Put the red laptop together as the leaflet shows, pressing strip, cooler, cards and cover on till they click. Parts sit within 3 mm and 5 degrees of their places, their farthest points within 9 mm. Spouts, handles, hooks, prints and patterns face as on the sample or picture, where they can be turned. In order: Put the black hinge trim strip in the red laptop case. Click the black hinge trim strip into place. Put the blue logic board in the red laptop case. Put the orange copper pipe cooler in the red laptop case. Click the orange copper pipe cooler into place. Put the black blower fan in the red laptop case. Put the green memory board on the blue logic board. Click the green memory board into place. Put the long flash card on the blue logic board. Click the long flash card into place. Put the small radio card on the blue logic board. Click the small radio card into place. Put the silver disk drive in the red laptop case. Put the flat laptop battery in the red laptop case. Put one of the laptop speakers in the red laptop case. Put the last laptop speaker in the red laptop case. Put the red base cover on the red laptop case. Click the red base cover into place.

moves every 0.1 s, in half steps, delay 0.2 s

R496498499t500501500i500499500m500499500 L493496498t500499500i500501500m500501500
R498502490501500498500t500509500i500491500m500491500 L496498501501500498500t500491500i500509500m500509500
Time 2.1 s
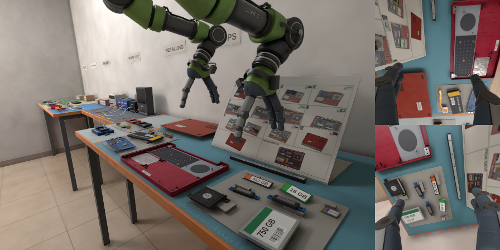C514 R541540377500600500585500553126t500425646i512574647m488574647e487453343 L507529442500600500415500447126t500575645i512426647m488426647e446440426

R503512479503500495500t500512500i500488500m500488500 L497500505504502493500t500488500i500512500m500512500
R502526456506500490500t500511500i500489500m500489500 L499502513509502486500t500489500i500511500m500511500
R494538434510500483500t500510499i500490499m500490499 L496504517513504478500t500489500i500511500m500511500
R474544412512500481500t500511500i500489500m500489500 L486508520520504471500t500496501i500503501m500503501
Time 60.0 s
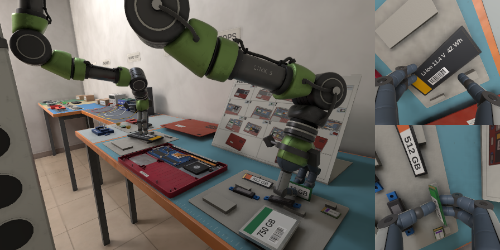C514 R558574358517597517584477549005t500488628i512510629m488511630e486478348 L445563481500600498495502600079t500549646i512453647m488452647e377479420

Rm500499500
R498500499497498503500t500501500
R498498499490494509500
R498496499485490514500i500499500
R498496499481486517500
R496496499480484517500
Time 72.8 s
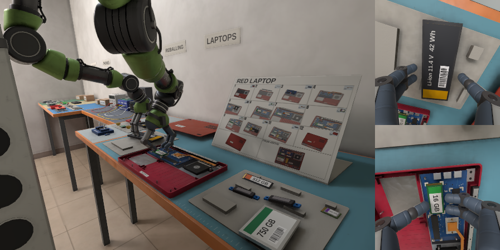C514 R468570431501600501576498565026t500478629i512521631m488521631e468479365 L445565481499600498562502578079t500549646i512453647m488452647e375478414

R505498505506500490500t500496500i500504500m500504500
R513498511514500482500t500493500i500507500m500507500
R520498516521500476500t500494500
R520500516523500476500
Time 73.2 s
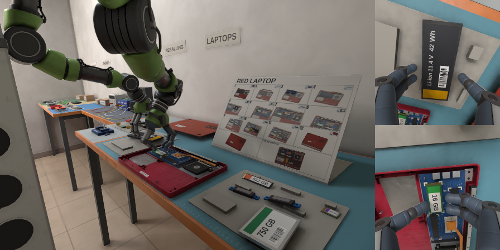C514 R469570432504600503575495565030t500476630i512523631m488523631e468479364 L445565481499600498562502578079t500549646i512453647m488452647e375478414

R515506511516500482500
R507514504 L500498498
R502518500
R499520496
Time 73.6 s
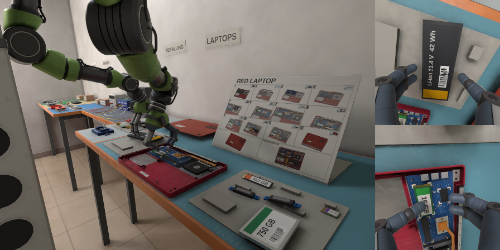C514 R472571435516598514574479564040t500471630i512528631m488528631e466480359 L445565481499600498562502578079t500549646i512453647m488452647e375478414

R499526494
R501530494
R501534494t500495504
R502536493501500498500t500492507
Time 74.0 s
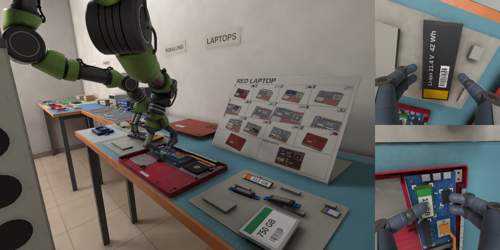C514 R472573434516598514574479564035t500476625i512528631m488528631e466479360 L445565481499600498562502578079t500549646i512453647m488452647e375477414

Rt500489509
R505528497t500486511
Rt500482512
Rt500480513
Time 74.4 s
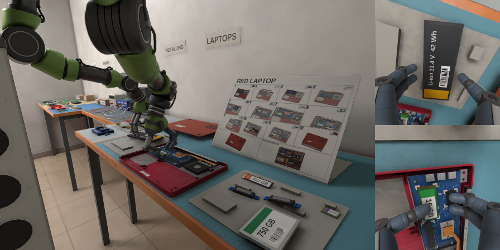C514 R471574434516598514574479564030t500481622i512528631m488528631e466479360 L444565481499600498562502578079t500549646i512453647m488452647e375477414

Rt500477514
Rt500476514
R506522499t500476513
R506510501t500476512
R507494502t500476511
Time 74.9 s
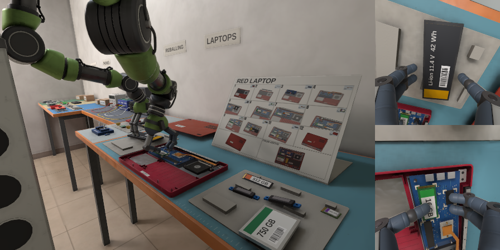C514 R472573434516598514574479564031t500479624i512528631m488528631e467479360 L445565481499600498562502578079t500549646i512453647m488452647e375478414

R505478503t500477509
R502474500t500479507
R499482496
Rt500494501
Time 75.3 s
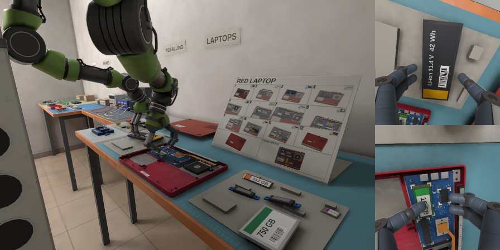C514 R473571435516598514574479564042t500468632i512528631m488528631e467480360 L445565481499600498562502578079t500549646i512453647m488452647e375478414

Rt500509497
Rt500515495
Rt500514495
hold
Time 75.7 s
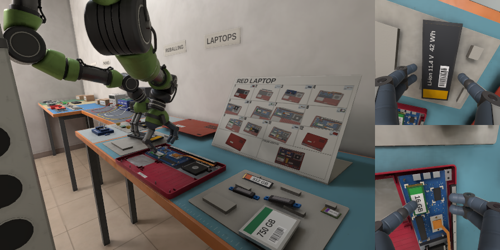C514 R473569435517597514573478564054t500457635i512528631m488528631e466480358 L445565481499600498562502578079t500549646i512453647m488452647e375478414

hold
hold
R500500500
hold
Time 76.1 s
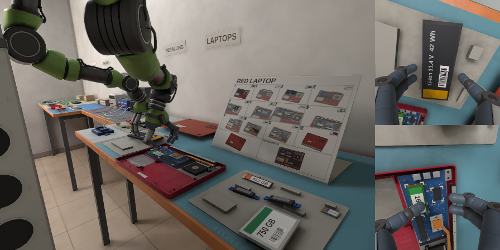C514 R473569435517597514574478564040t500470630i512528631m488528631e466480358 L445565481499600498562502578079t500549646i512453647m488452647e375478414

hold
R500500498
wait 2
R508490490t500509500i500494500m500494500
R518482481t500511500
R538482462499500502500t500505500
R557488447497498505500t500504500i500494500m500494500
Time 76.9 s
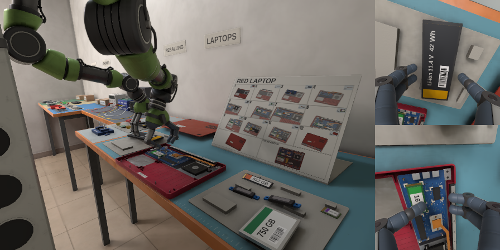C514 R473568434517597514574478564034t500475630i512525631m488525631e466480358 L445565481499600498562502578079t500549646i512453647m488452647e375478414

R577496428495500505500t500502499i500498499m500498499
R589500419495500505500t500509495i500494497m500494497
R596502411495500505500t500503499i500498499m500498499
R597500409495500503500t500506497i500494498m500494498
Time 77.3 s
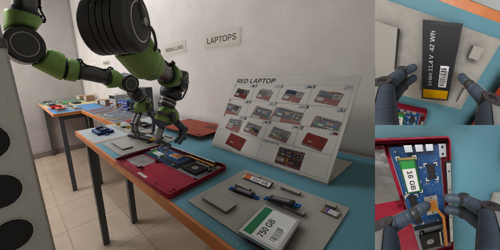C514 R484566425514598513574481565022t500481629i512520631m488520631e466480352 L445565481499600498562502578079t500549646i512453647m488452647e375478414

R597500409493500504500t500499502i500500501m500500501
R597500409493500504500t500497502
R599502408493498504500
R599502408495498505500i500501501m500501501
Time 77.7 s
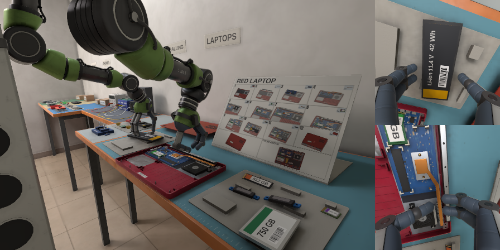C514 R500566410511599510574485565014t500485628i512516629m488516629e465481347 L445565481499600498562502578079t500549646i512453647m488452647e375478414

R599500408495500505500
R599500408493500504500
R599502408493500504500
R598504412493500504500
